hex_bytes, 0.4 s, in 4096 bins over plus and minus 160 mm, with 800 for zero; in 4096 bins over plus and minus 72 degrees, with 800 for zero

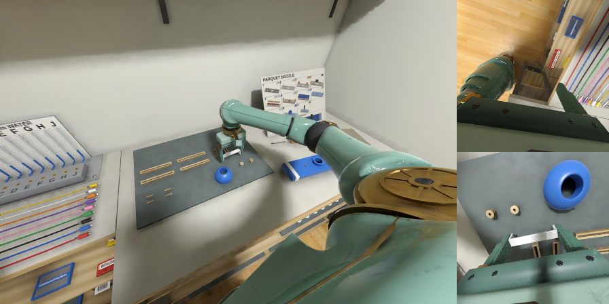R 13 474 474, 1 100 1, -88 1 -48, 87. L -475 360 -39, 0 100 1, -47 -1 88, 100. Base. Head -37 44. Camera 521, 0 70 72, 100 0 0

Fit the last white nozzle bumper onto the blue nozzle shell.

A0C45F6497F480269F4CB800800800800800800164800800800800800
